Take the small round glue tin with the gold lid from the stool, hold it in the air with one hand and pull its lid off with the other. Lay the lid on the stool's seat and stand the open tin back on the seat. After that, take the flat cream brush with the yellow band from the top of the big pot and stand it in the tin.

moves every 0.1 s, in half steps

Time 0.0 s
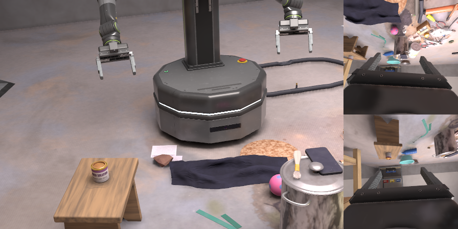C527 R442667674517553417598500521110e427605784 L611669710492573432599496485110e597618817

R500498500
R501492491497502498500 L499500494499504497500
R500484478492502497495 L495500485497512493495
R496470457487504494500 L491502470494524487500
R496452436479508492493 L486504458491536480493
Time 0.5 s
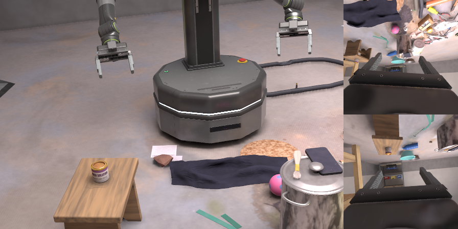C527 R441662667517546413598498518103e426606781 L609669705489572431595488472103e597619814

R497438422474510488500 L482504446490542475500
R495432419473512487500 L480504442488546474500
R494426420471510486500 L478500441487548473500
R495422423469510485495 L480496442485548471496
R494420427469508482500 L478492441482546472500
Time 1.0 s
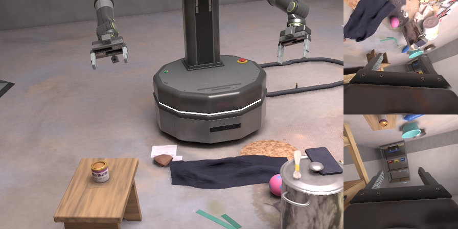C527 R440643645512519403599488510098e425609768 L604669689476567430567460438099e599624799

R495418433470508481500 L476492442482546472500
R492422442475510472500 L475488443481546471500
R486428448479512463497 L475486443478544472496
R479438455482512453500 L475484443477544473500
R475450461485512445500 L476482444477544473500
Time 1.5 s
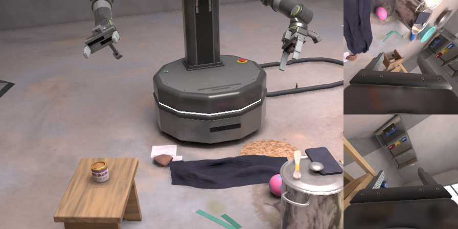C527 R436624629504495400590456506095e425610756 L596666672463561430523433429095e601627783

R472458466489514443500 L475478446475542472500
R470464469491514440500 L472476447473542471496
R469468471491514440500 L471474448472542473500
R468472472493514441496 L471472448471542474500
R470478473493514441500 L471470448470540473500
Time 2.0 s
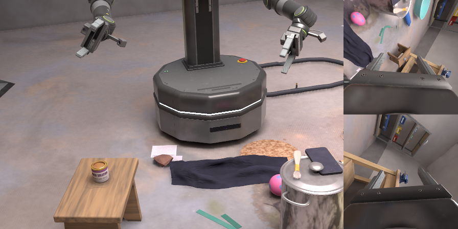C527 R427615620486490402551414502095e425610747 L588659657451555432477417449091e602627767

R470484473493514441494 L472466451468538472496
R471488474494514439500 L471464453467538474500
R473492476496514440500 L470464455466538476500
R476496478497514441500 L469462456464536475500
R479500477498512440500 L470460457464536475496
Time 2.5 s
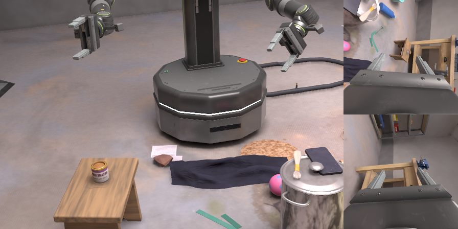C527 R419614613469499405495400503089e426610738 L580650644439547436445417492083e602625753

R483506478498512440500 L469458459463536476500
R490510479500512441496 L469456459461534475500
R497510479501512439500 L468456461460534477500
R501512479502512437494 L469454463459532479496
R508514479504510438500 L469452466457530478500
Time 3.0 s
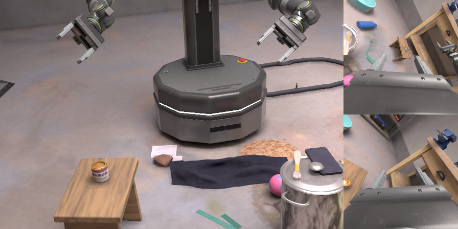C527 R417617606464520409440420506083e426608729 L571638632429538441433437540079e602620739

R517514480506508439500 L468450468457530478500
R524514482506508439500 L470450469459530479500
R531514482507508440500 L471454472460528481497
R537512483509506442500 L470454476460524484500
R542508486511504443497 L474456478462522485500
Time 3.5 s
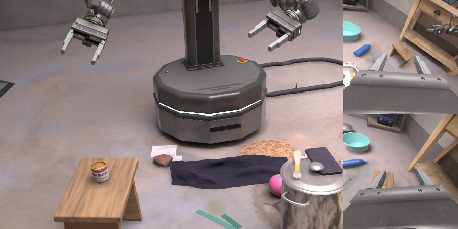C527 R425622601476544414407465508083e427605721 L562625624420530448440473575076e601614727

R544504490510502447500 L477456480465520485500
R544500490509502453500 L477460483466518486500
R538498493507502464500 L483466486471516489500
R527496496506500475500 L489476491481512493500
R514498500504498486500 L493486496490506496500
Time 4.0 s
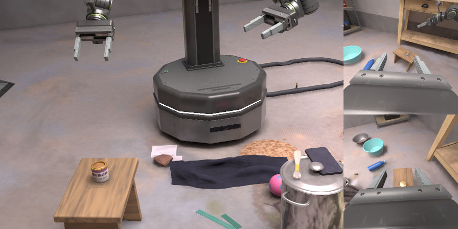C527 R435622598493556418400499508080e427602715 L557616619416526453451499587076e600608719

L497494501496502500500
hold
hold
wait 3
R502496504 L502498504
hold
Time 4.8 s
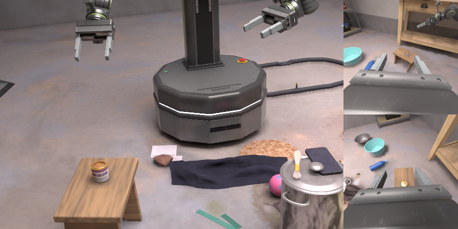C527 R435622598494556418400500508080e427602715 L557616620416526453451500587076e600608719

hold
hold
R502500501
R502506501e505510496 L502506501e500506496
R502514501e503518495 L502514501e500516496
R501522503e502526497 L501522503e499524497
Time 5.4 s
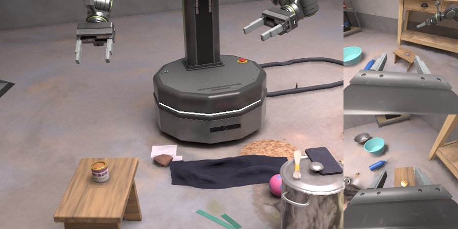C527 R435624598494556418400500508080e427604715 L557618620416526453451500587076e600610719

R501528503e502532497 L501528503e499530497
R501536503e504540498 L501538503e499536497
R502542501e507544497 L502546501e499538497
R500550500e508546498 L502550501e499538497
R500544500e507544497 L501544503e499538497
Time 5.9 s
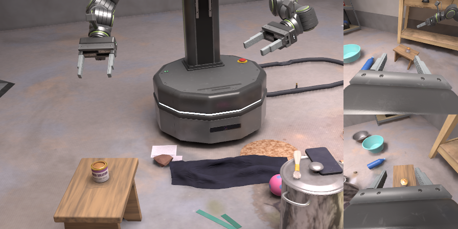C527 R435636598494556418400500508080e427614715 L557630620416526453451500587076e600620719

R501536503e504540498 L501536503e499538497
R501532503e502540497 L499534502e499536497
R501536503e504542498 L500536500e500536496
R502538501e505542496 L502538501e500538496
R502540501e505542496 L502540501e501538498
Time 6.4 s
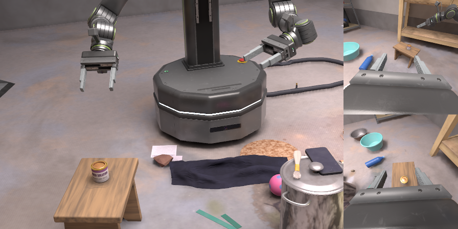C527 R435648598494556418400500508080e427626715 L557642620416526453451500587076e600632719

R502536501e504542498 L501538503e499538497
R501534503e502540497 L501536503e499538497
R501536503e504540498 L501538503e499538497
R500538500e504540498 L502538501e499538497
R500536500e502540497 L502536501e499538497
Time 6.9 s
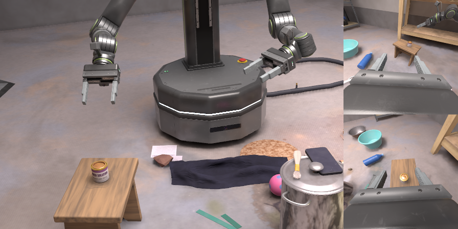C527 R435660598494556418400500508080e427637715 L557654620416526453451500587076e600643719

R502536501e504542498 L502538501e499538497
R501536503e504542498 L501538503e499538497
R501538503e504542498 L499540502e499538497
R502536501e504542498 L500538500e499538497
R502538501e504542498 L502538501e499538497
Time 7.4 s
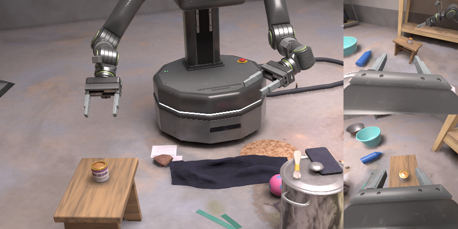C527 R435671598494556418400500508080e427648715 L557665620416526453451500587076e600654719

R500538500e504542498 L502538501e501538498
R499538502e504542498 L501538503e499540497
R502536501e502542497 L501536503e499540497
R502538501e504542498 L501538503e499540497
R502538501e504542498 L500540500e499538497
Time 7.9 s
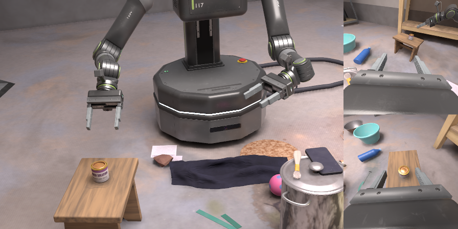C527 R435682598494556418400500508080e427660715 L557676620416526453451500587076e600666719

R499536502e501540498 L500538500e499538497
R499538502e503542499 L500538500e499538497
R502538501e504542498 L501538503e501540498
R502536501e504542498 L501536503e501540498
R502528501e499538497 L502532501e501538498
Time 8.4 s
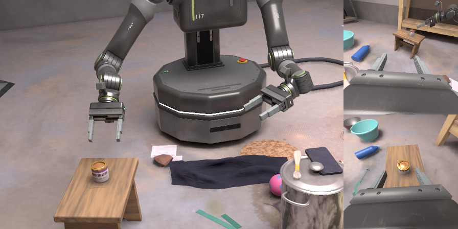C527 R435693598494556418400500508080e427671715 L557687620416526453451500587076e600677719

R499522502e498532496 L502524501e500534496
R500514500e499522497 L500514500e499522497
L500506500
hold
L501500503
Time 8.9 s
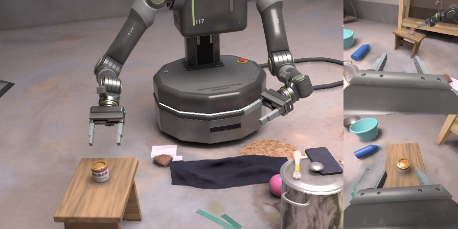C527 R435696598494556418400500508080e427675715 L557690620416526453451500587076e600682718

hold
R501500503
R501500503500502500496
R497506493
R493518481498500499491
R488532466
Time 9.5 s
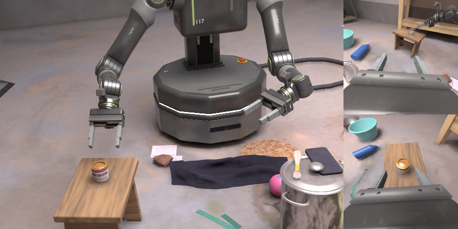C527 R434698596493556417400500508071e428676714 L557690620416526453451500587076e600682718

R485542453500500500497
R487544446
R492540450
R496528462
R499516476
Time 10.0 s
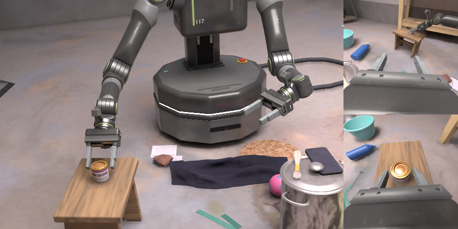C527 R431709583493556417400500508068e437674702 L557690620416526453451500587076e600682718

R500508488
hold
R500498500
R499496502500500500460
R499496502500500500460
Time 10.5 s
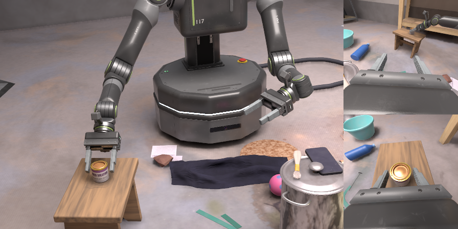C527 R431711581493556417400500508068e439674700 L557690620416526453451500587076e600682718

R502498501500500500460
R502498501
R502498501500500500460
R499496502500500500460
R499496502500500500490
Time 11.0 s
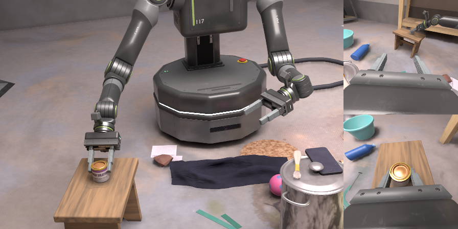C527 R431711581494556418400500508050e439673700 L557690620416526453451500587076e600682718

R500496500500500500490
R502496501499500502490
hold
hold
hold
hold
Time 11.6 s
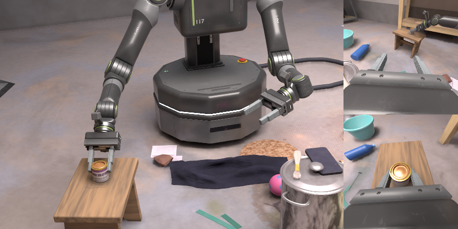C527 R431711581493556417400500508050e439674700 L557690620416526453451500587076e600682718

R500486500
R503472502
R516460505498498499500
R534454510498492499500
R561458515500486500500
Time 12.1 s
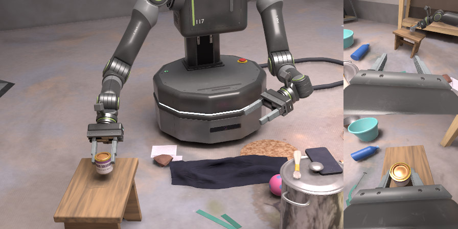C527 R436702583497556417400500504050e437674701 L557690620416526453451500587076e600682718

R587464520500480500500
R603472525500478500500
R607478526500476500500
R610480525500476500500
R610482528500476500500
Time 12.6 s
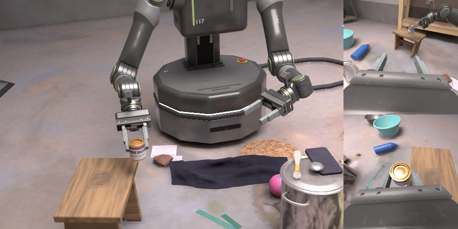C527 R465696590514556418401500483050e443680704 L557690620416526453451500587076e600682718

R610484528500474500500
R610486528498474499500
R612488529498476499500
R611490531500476500500
R610488528500474500500
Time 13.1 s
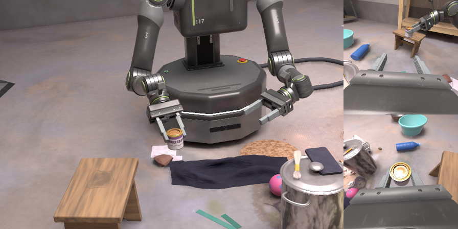C527 R496693597533556424408500460050e457686706 L557690620416526453451500587076e600682718

R610488528500474500500
R611486531500476500500
R609488530500476500500
R609488530500474500500
R609488530500476500500 L500498500500500500497
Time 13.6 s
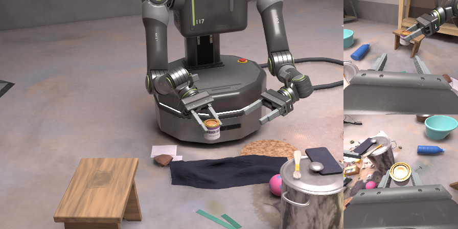C527 R527690605550556434420500439050e476689705 L557690620416526453451500587076e600682718

R603490528500478500500 L494500498
R593490526500478500500 L487502494
R570492521501484498500 L472508484
R545494515501490498500 L457512475500500500491
R521496508500494500500 L447514471
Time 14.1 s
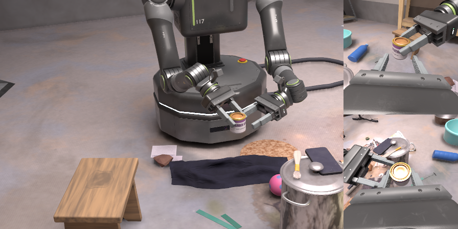C527 R546689611560556442430500428050e491688705 L549693615415525453452500587066e596679715

R505496503 L449514472501498498500
L462512481
L478506490
L492500495
hold
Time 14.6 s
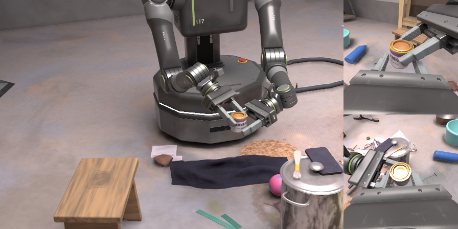C527 R546689611560556443431500428050e492688705 L542695611416526453451500587066e591675710

L499498502
L501500503500500500460
L501498503500500500460
L501498503500500500460
L499498502500500500460
